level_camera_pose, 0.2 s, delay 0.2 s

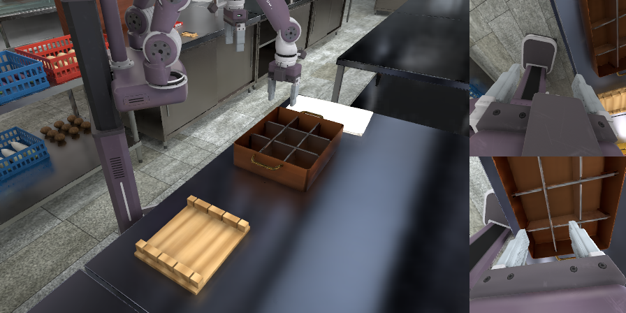R 162 472 1013, 0 100 0, 84 0 -55, 70. L 0 349 1217, 0 100 0, 38 0 -93, 94. Base. Camera 685, 0 57 82, 100 -1 0
R541618503500600500584500445070 L500587554500600500538500407094 B500500500

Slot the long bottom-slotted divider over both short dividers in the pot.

done
